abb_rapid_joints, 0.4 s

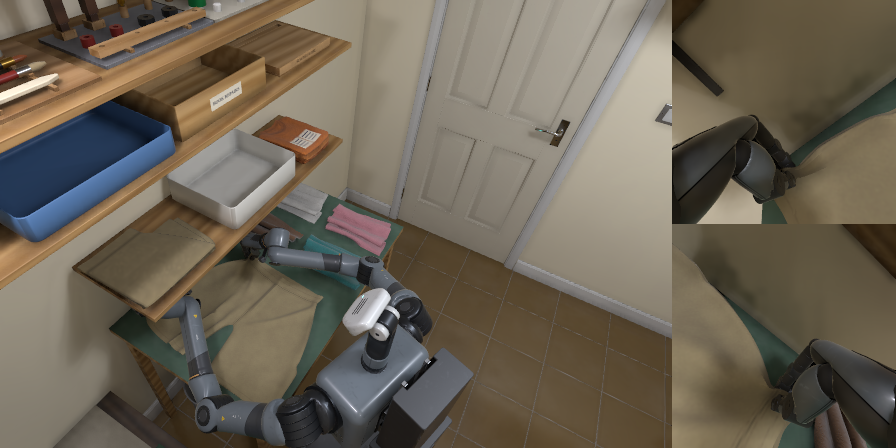R joints 60 35 -52 75 41 -51 35, 774 -86 52, 20 6 -98, 93 29 21, 0, tips 17 30 123, 23 46 123, 6 48 125, -13 48 121. L joints 44 34 -22 75 12 -64 43, 777 324 71, 26 8 -96, -91 -30 -28, 0, tips 16 -31 123, 23 -45 123, 6 -46 123, -13 -48 121. Torso joints 489. Base. Camera -215 474 1365, 48 -51 -71, -68 -73 7
T_ROB_R: MoveAbsJ [59.9,34.9,-51.6,74.5,40.6,-51.5,34.6], vmax, fine, tool0;
T_ROB_R: g_MoveTo 0.1;
T_ROB_R: Set_thumb [17.2,30.2,122.9];
T_ROB_R: Set_index [23.4,45.8,123.3];
T_ROB_R: Set_middle [5.6,47.8,124.7];
T_ROB_R: Set_ring [-12.6,47.8,121.4];
T_ROB_L: MoveAbsJ [43.6,34.3,-21.6,74.9,11.9,-64.3,43.1], vmax, fine, tool0;
T_ROB_L: g_MoveTo 0.0;
T_ROB_L: Set_thumb [15.5,-30.5,122.9];
T_ROB_L: Set_index [23.3,-45.4,123.2];
T_ROB_L: Set_middle [5.6,-46.0,123.5];
T_ROB_L: Set_ring [-12.6,-47.7,120.5];
Set_torso [489.3];
Set_base [0.0,0.0,0.0];

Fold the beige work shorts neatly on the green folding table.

T_ROB_R: MoveAbsJ [54.3,38.2,-49.7,83.2,31.1,-48.0,40.7], vmax, fine, tool0;
T_ROB_R: g_MoveTo 0.0;
T_ROB_R: Set_thumb [21.1,62.3,109.6];
T_ROB_R: Set_index [22.5,28.9,114.7];
T_ROB_R: Set_middle [5.6,37.6,118.9];
T_ROB_R: Set_ring [-12.7,48.2,121.3];
T_ROB_L: MoveAbsJ [35.9,35.8,-20.4,86.5,1.9,-61.4,49.0], vmax, fine, tool0;
T_ROB_L: Set_thumb [20.5,-63.4,108.9];
T_ROB_L: Set_index [22.4,-28.8,115.1];
T_ROB_L: Set_middle [5.6,-37.9,118.8];
T_ROB_L: Set_ring [-12.6,-47.9,120.5];
